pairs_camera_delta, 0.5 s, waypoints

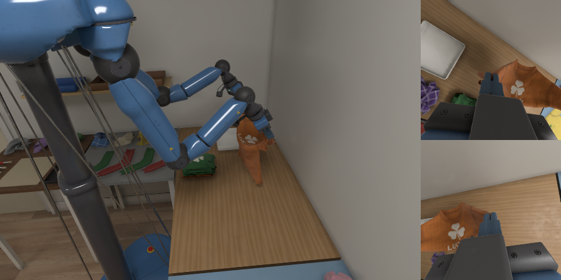R 243 -20 1004, 54 60 59, 12 64 -76, 2. L 170 -186 1280, 50 72 47, 38 31 -87, 3. Camera 895, -5 -85 -53

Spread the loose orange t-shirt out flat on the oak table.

R: position x=-22 y=+8 z=-98 rotation rx=+0.1 ry=+1.3 rz=-1.4 grip=-2 | L: position x=-3 y=-19 z=-57 rotation rx=+1.8 ry=+7.0 rz=+0.1 grip=-3
